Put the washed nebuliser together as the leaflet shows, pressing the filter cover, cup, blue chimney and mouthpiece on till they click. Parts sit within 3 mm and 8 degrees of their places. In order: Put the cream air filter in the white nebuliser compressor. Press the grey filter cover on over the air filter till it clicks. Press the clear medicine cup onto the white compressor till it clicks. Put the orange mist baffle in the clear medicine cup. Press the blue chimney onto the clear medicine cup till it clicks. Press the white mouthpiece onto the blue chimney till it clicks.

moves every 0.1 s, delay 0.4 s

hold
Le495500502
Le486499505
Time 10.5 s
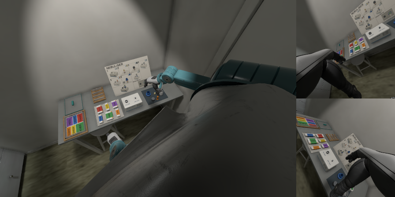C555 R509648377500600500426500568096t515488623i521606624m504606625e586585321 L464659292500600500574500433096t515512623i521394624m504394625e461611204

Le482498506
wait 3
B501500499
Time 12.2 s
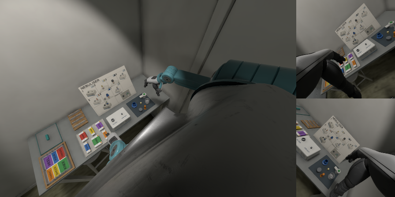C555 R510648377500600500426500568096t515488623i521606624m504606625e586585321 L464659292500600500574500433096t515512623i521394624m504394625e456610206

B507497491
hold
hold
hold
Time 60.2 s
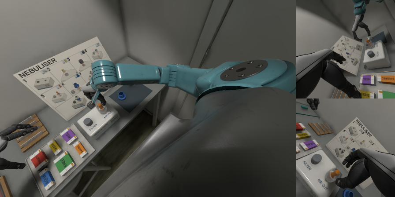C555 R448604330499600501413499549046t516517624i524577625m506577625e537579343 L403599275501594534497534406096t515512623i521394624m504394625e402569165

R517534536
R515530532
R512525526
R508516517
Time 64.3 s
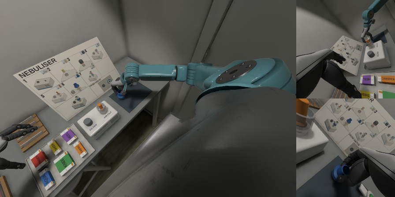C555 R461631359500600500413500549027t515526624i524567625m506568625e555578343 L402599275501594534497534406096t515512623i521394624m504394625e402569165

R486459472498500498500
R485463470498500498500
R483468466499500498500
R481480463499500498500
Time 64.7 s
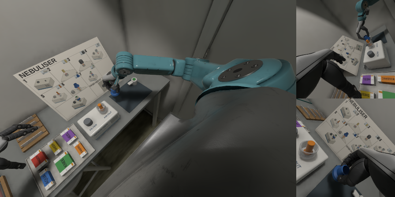C555 R456613349502600498413503549027t515526624i524567625m506568625e548576346 L402600275501594534497534406096t515512623i521394624m504394625e402569165

R481492463499500498500e465502494
R486506471499500498500t501506499e477504493
R491513483499500499500
R496510492
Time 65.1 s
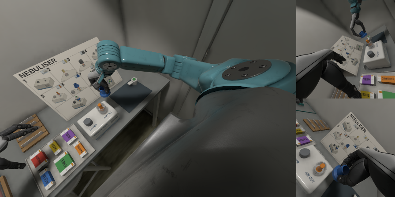C555 R449599334505600497413506549027t515526624i524567625m506568625e534575345 L402600275501594534497534406096t515512623i521394624m504394625e402569165

hold
R500501500
hold
hold
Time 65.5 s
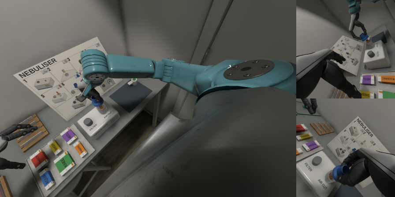C555 R445603326507600496413508549027t515526624i524567625m506568625e527577343 L402599275501594534497534406096t515512623i521394624m504394625e402569165

R500504500
R499508499
R500510499
R500509500
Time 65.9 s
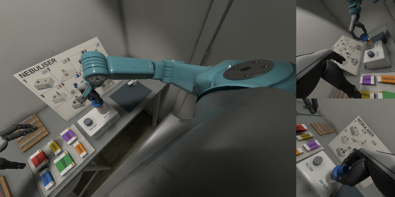C555 R445603326507600495413508549027t516525624i524567625m506568625e527577343 L402599275501594534497534406096t515512623i521394624m504394625e402569165

R500509500
R500509500
R500507500
R500504500
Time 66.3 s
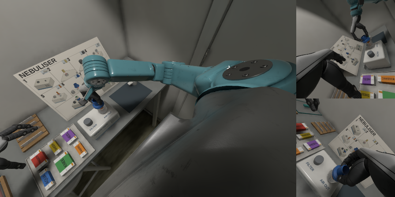C555 R445606325507600495413508549027t516525624i524567625m506568625e528579342 L402600275501594534497534406096t515512623i521394624m504394625e402569165

R501502499
R502502499
R503502499501500500500
R503501499501500501500
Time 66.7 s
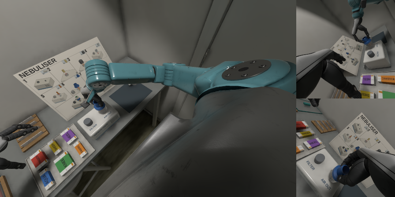C555 R445609325507600495413508549027t516525624i524567625m506568625e529580341 L402599275501594534497534406096t515512623i521394624m504394625e402569165

R502501499501500503500
R501502499502500504500
R501502499503500504500
R500502499502500504500
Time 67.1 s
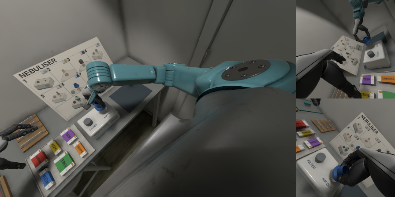C555 R446610325506600496413507549027t516525624i524567625m506568625e530580341 L402600275501594534497534406096t515512623i521394624m504394625e402569165

R500501500501500502500
hold
R500501500
hold
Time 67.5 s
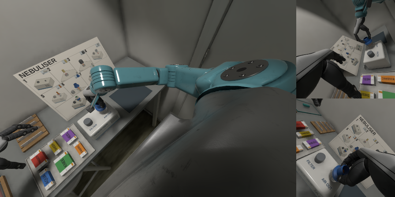C555 R446611325500600499413500549027t516525624i524567625m506568625e533581341 L402599275501594534497534406096t515512623i521394624m504394625e402569165

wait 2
R500504500t502516496i499493498m500492497
R500507500t504529490i498486496m499486494
R500509500t505539483i497481494m499481492
R500511500m499482492
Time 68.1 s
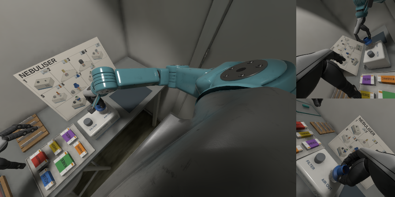C555 R446611325500600500413500549027t516525624i524567625m506568625e533582341 L402600275501594534497534406096t515512623i521394624m504394625e402569165

R501513500t505539482m499482492
R501514501t504538483i497481493m500482493
R500516501m500482493
R500517501
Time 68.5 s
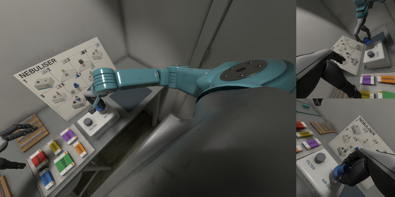C554 R445612325499600500413499549024t516527624i524565625m506566624e533582341 L402599275501594534497534406096t515512623i521394624m504394625e401569165

hold
hold
hold
R501510501
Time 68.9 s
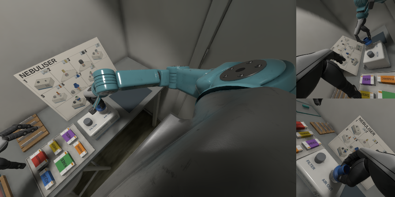C554 R445612325498600500413499549024t515526624i523565625m506565624e533582341 L402599275501594534497534406096t515512623i521394624m504394625e401570165

R501503501
R501499500
R501497500
R500496500
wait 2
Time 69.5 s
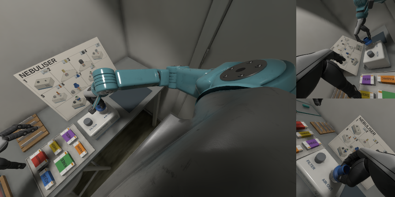C555 R446612325500600500413500549024t515526624i523565625m506566624e533582340 L403600275501594534497534406096t515512623i521394624m504394625e402569165

R500499500t502521494i499490497m500490497
R500501500t500501500i500499500m500499500
Rt500499500i500501500m500501500
R500501500500500500500t500499500i500502500m500502500
Rt500499500i500502500m500502500
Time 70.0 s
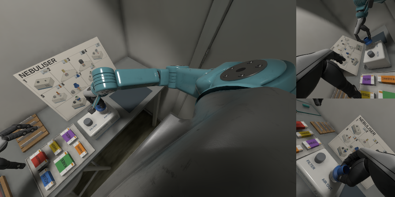C555 R446611325500600500413500549025t516527624i523566625m506566625e533582340 L402599275501594534497534406096t515512623i521394624m504394625e402569165

R501499500t500498500i500503500m500503500
R501490500t500492499i500508500m500509500
R500479502t500488500i500513500m500513500
R503473508t500491500i500510500m501509500
R508472516e505483513
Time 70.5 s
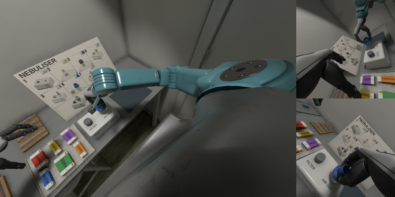C555 R446612325499600500413500549030t515524624i523568625m506569625e533582340 L402599275501594534497534406096t515512623i521394624m504394625e402569165

R516483531
R522497543
R524509548
R524516547500499500500
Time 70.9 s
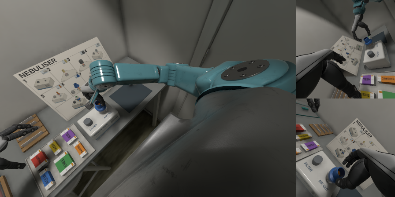C555 R447602327499600500413499549052t515513624i524580625m506580625e533577344 L402599275501594534497534406096t515512623i521394624m504394625e402569165

R523521545
R522524544
R522525544
R522525544
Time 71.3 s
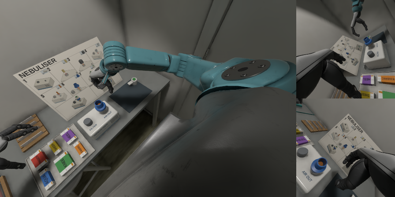C555 R456602345499600500413500549053t515512624i523581625m507580625e549572348 L402599275501594534497534406096t515512623i521394624m504394625e402569165

R522526544
R522525544500499500500
R522524542
R520523539
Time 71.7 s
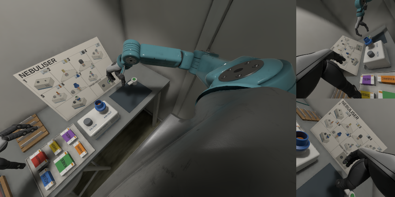C555 R465612364499600499413500548053t515512624i523581625m507580625e560570347 L402599275501594534497534406096t515512623i521394624m504394625e402569165

R517520534501500499500
R513515526
R507508514
R502503505
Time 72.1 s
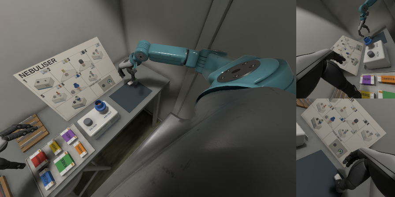C555 R475623383499600499412500548053t515512624i523581625m507580625e564569347 L402599275501594534497534406096t515512623i521394624m504394625e402569165

hold
hold
hold
hold
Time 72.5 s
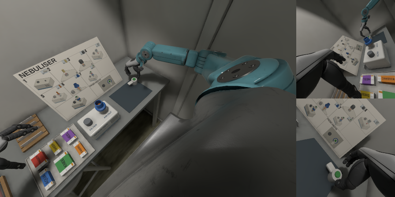C555 R479628392500600500412500547053t515512624i523581625m507580625e563569347 L402599275501594534497534406096t515512623i521394624m504394625e402569165

R500514499
R500527500
R501529500e494508497
R500522500
R500512500
